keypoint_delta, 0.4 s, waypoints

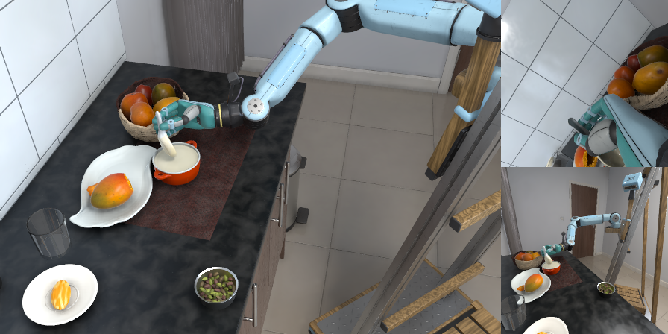R -222 795 1046, -73 -2 -68, -68 9 73, 9, tips 15 32 125, 21 56 126, 4 55 126, -13 57 121, -28 50 109. Camera 953, 0 67 74, 100 1 0

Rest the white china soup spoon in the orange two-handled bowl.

R492489481528562488536555470t502513496i499492497m500497499r500498499l500500500
